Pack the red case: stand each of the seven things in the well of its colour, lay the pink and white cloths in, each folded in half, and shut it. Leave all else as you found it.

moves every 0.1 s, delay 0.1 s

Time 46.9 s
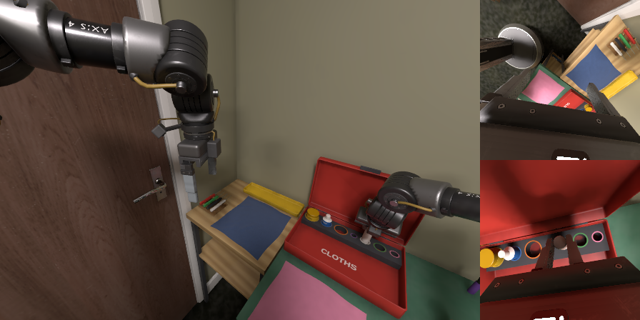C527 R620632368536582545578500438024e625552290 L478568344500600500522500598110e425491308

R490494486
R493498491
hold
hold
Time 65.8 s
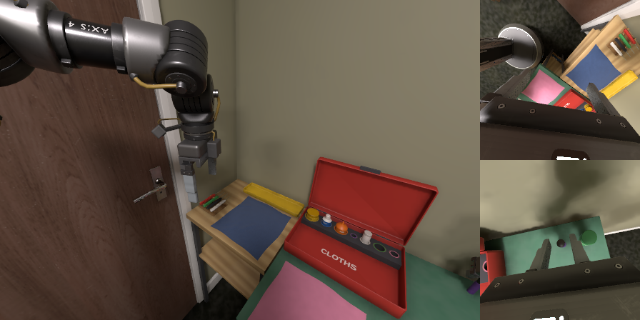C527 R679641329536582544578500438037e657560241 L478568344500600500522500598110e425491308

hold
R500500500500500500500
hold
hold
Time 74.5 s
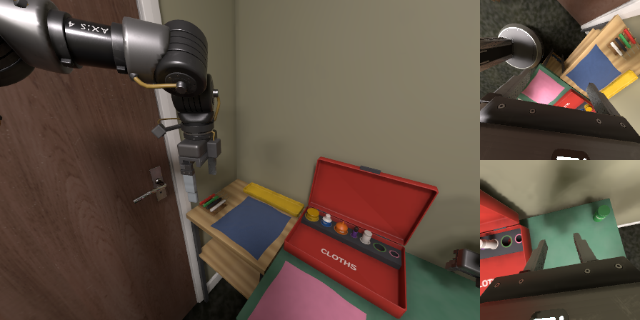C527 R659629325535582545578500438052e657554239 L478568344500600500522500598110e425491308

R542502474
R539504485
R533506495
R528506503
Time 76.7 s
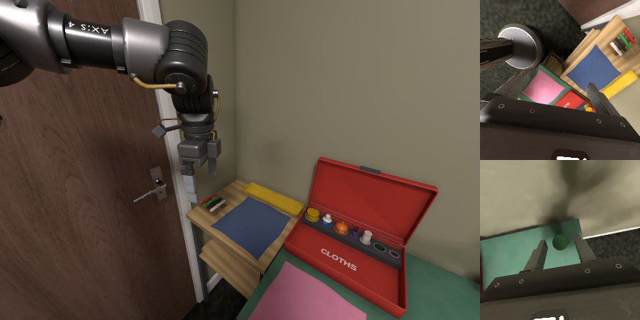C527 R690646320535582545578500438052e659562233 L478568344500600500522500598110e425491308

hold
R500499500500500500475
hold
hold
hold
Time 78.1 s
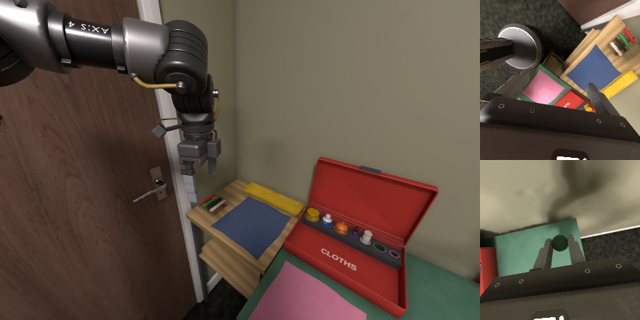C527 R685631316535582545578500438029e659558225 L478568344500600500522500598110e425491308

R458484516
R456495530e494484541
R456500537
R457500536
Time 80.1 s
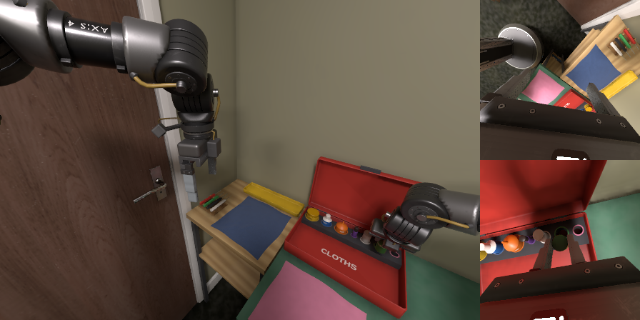C527 R625635357535582545578500438029e635553282 L478568344500600500522500598110e425491308

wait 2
R500500501
R502500502
R503501504
R504501504
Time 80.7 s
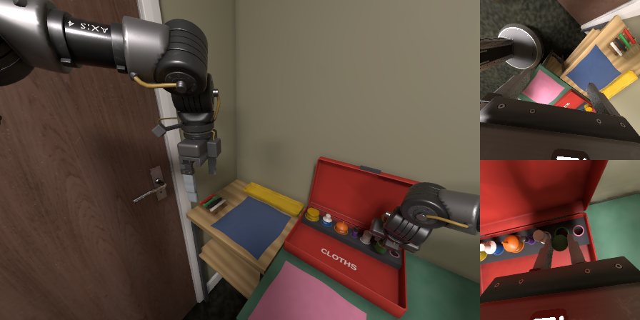C527 R625635358535582545578500438029e634553282 L478568344500600500522500598110e425491308

R504501504500500499500
R504501504
R504501504
R504501504
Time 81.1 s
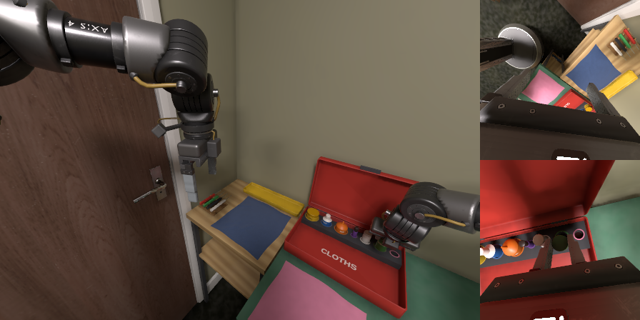C527 R627635359536582545578500438029e634553283 L478568344500600500522500598110e425491308

R503501504
R503501505
R504500505
R503501504
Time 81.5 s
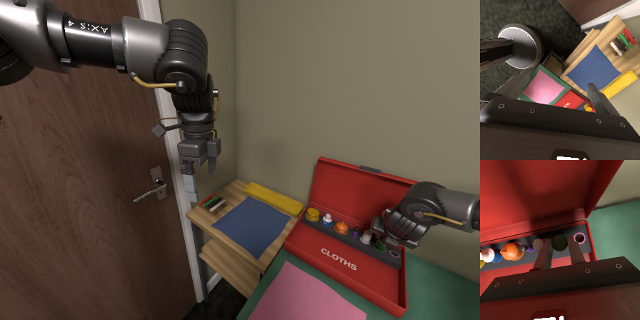C527 R629636361536582545578500438029e634554283 L478568344500600500522500598110e425491308

R502503502
R500505500
R500505500
R500505500
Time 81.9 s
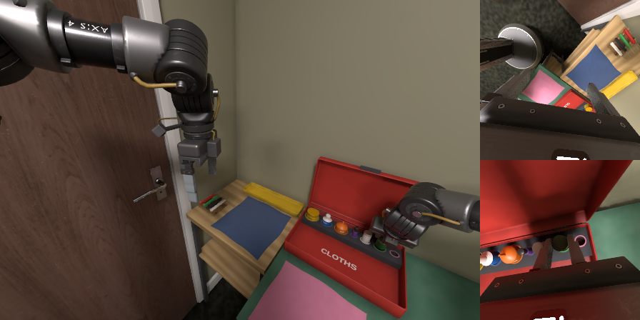C527 R630637362536582545578500438029e633555283 L478568344500600500522500598110e425491308

R500505500
R499506499
R500506499
R500506500
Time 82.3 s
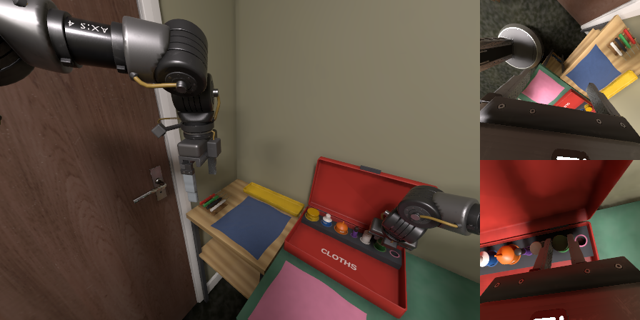C527 R630639362536582545578500438029e633556284 L478568344500600500522500598110e425491308

R500505500
R500505500
R500505500
R500506500
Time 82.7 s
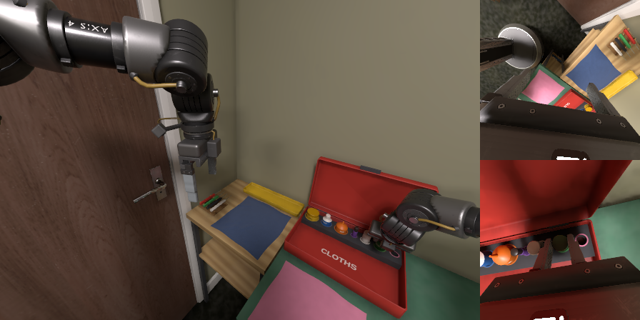C527 R630642362536582545578500438029e633558284 L478568344500600500522500598110e425491308

R500506499
R500504499
hold
hold
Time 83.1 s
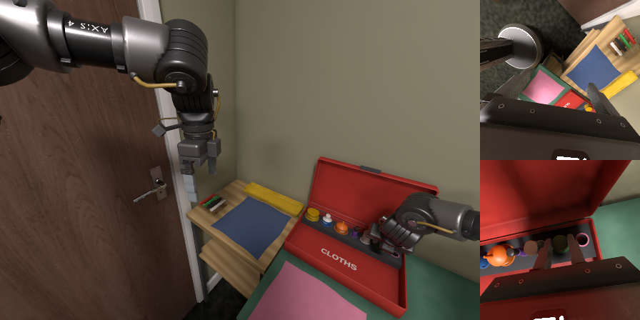C527 R630644362536582545578500438029e633559284 L478568344500600500522500598110e425491308

R500501500500500500510
R500501500500500500506
hold
hold
R498496499
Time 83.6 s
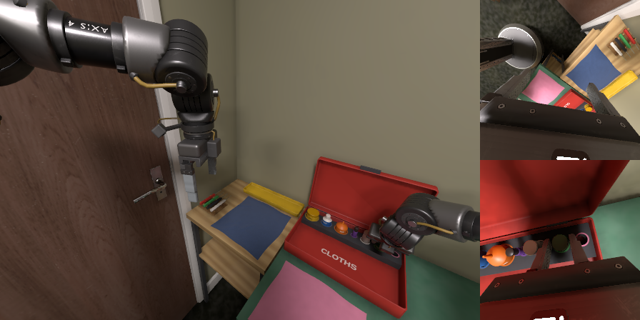C527 R630644362536582545578500438035e633560284 L478568344500600500522500598110e425491308

R495484495e501488498
R491473489500500500507e503480495
R483468480e504478493
R473469476500498500500e501479496
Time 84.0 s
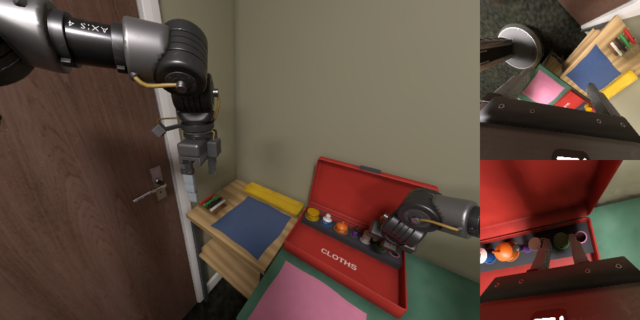C527 R628639360536582545578500438036e634555283 L478568344500600500522500598110e425491308

R460478477500495500500e495482502
R450487481499493500500e486483511
R446493484499492500500e477480518
R444495485499491500500e472481521
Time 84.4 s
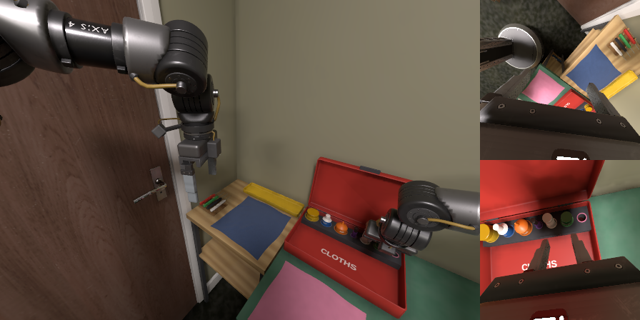C526 R612629351533581548582500443042e632547284 L478568344500600500522500598110e425491308

R444496485499491500500e469478521
R444496485500491500500e464477522
R444496485500490500500e459479522
R444496485499490500500e456477520
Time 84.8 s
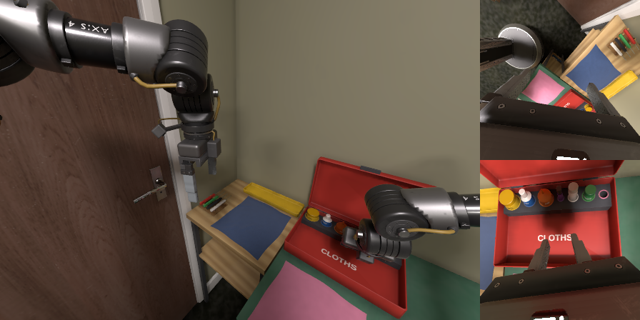C527 R589627345527581552589500454042e619538292 L478568344500600500522500598110e425491308

R445495485499491500500e453480519
R444495485500491500500e449483518
R444495485500491501500e444479513
R445495485499491501500e445481509
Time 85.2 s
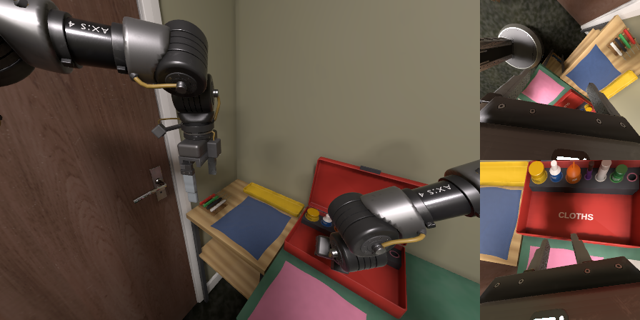C527 R565625338519582555594500467042e598530301 L478568344500600500522500598110e425491308

R445495484499491500500e447488507
R448496485500491500500e452494506
R457497488500492500500e461495503
R469497492500494500500
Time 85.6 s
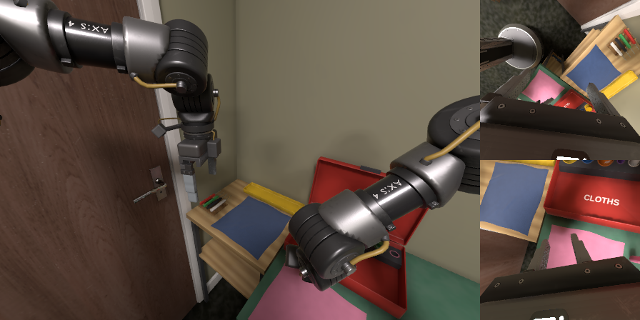C527 R542623332512582556598500480042e576524304 L478568344500600500522500598110e425491308

R485498496
hold
hold
hold
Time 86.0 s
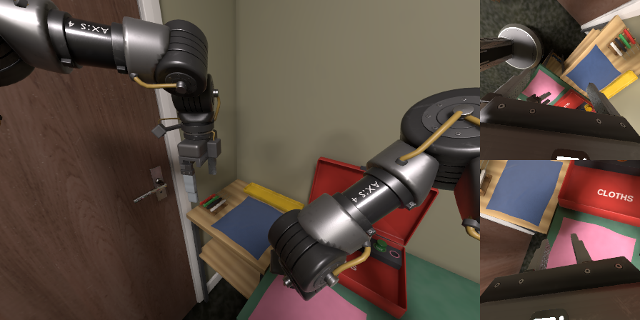C527 R534622330509582557599500485042e568523304 L478568344500600500522500598110e425491308

B500500498
B500500490
B500500477
L502500500 B500500462
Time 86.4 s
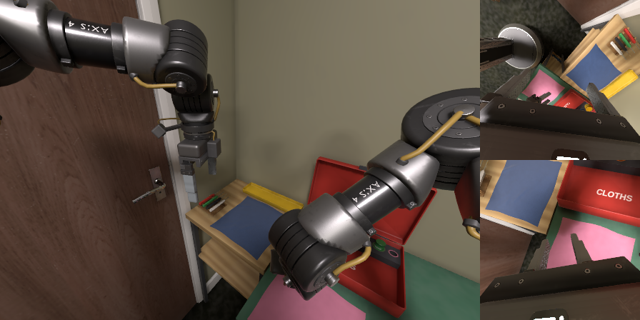C527 R534622330509582557599500485042e569523304 L478568344500600500522500598110e425491308

R503501500 B500500449
L503500500 B500500439
B500500433
L501499499 B500500428
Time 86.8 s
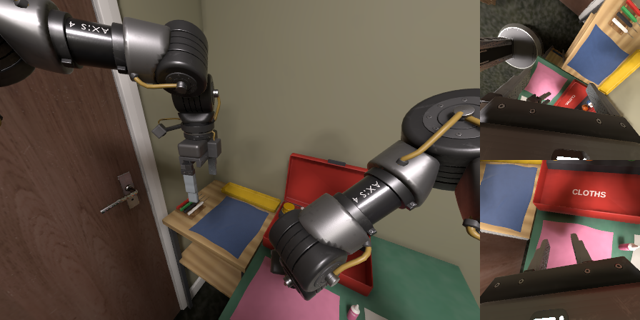C527 R534623330509582557599500485042e569523304 L478568344500600500522500598110e425491308

R500499499 B500500427
B500500429
B500500435
B500500443
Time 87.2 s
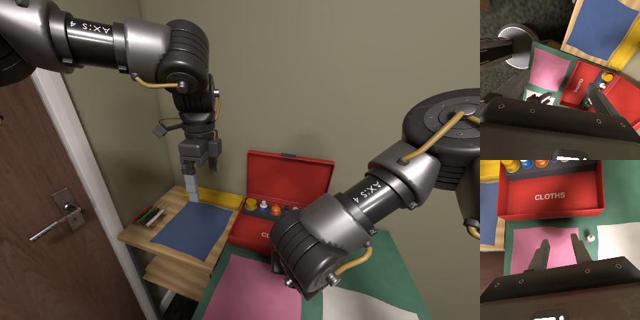C527 R535622330509582557599500485042e569523304 L478568344500600500522500598110e425491308

B500500454
L498500500 B500500467
R498500500 L498500500 B500500482
hold
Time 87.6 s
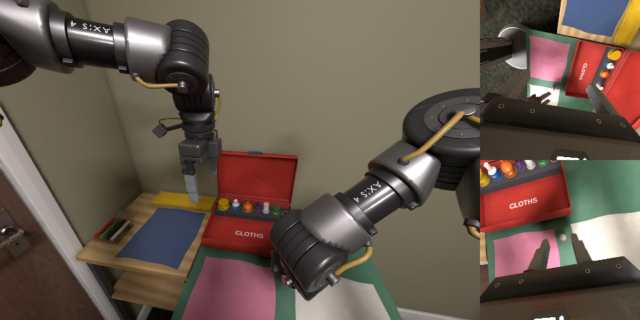C527 R534622330509582557599500485042e568523304 L478568344500600500522500598110e425491308

L497500500
hold
hold
hold
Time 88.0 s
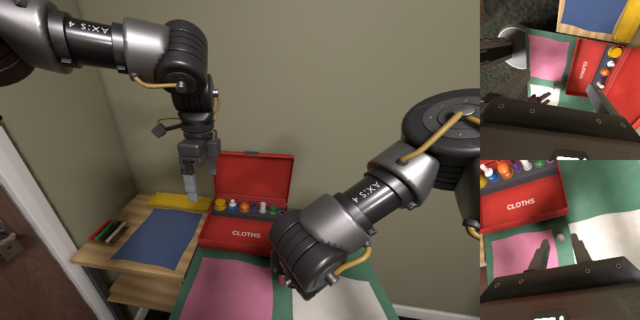C527 R534622330509582557599500485042e569523304 L478568344500600500522500598110e425491308

R500510500
R499520500
R498524500
R499521500
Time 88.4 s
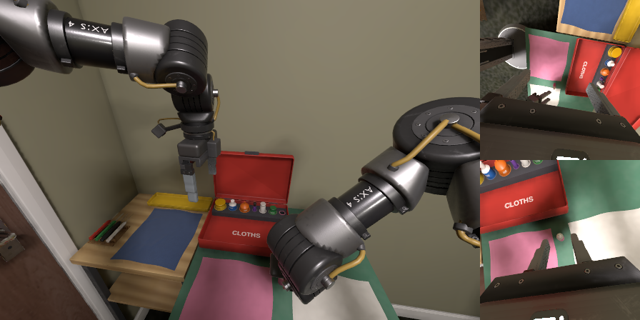C526 R534627330509582557599500485042e567527306 L478568344500600500522500598110e425491308

R500512500
R500504499
R500500499
hold
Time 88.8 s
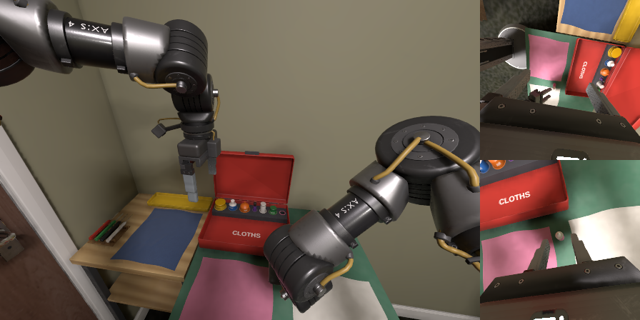C527 R534632330509582557599500485042e566532308 L478568344500600500522500598110e425491308

hold
hold
hold
hold
R500509506
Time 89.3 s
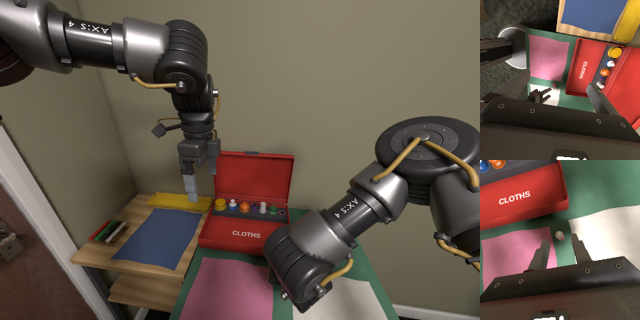C527 R534632330509582557599500485042e566532308 L478568344500600500522500598110e425491308

R499518512
R499522514500499501500
R500521512
R501518509
